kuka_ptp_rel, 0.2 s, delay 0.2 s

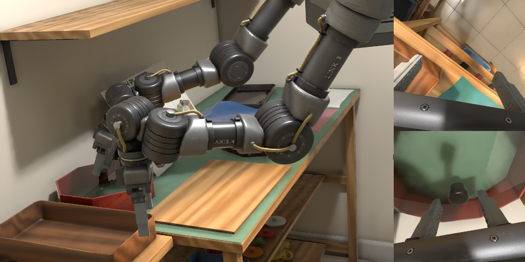R joints 37 6 -23 54 -6 -66 44, 698 -237 101, 40 -14 -91, 33 94 0, 56. L joints 25 -10 16 84 -44 -112 32, 545 218 156, 0 0 -100, 0 100 0, 110. Torso joints 940. Base. Camera 412 1339 695, 1 -95 -31, -99 2 -10

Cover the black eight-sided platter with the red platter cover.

R: PTP_REL {A1 -0.11, A2 -0.05, A3 -0.21, A4 -0.58, A5 0.23, A6 0.67, A7 0.00}
L: PTP_REL {A1 -0.02, A2 -0.02, A3 0.01, A4 0.05, A5 -0.01, A6 -0.02, A7 -0.01}
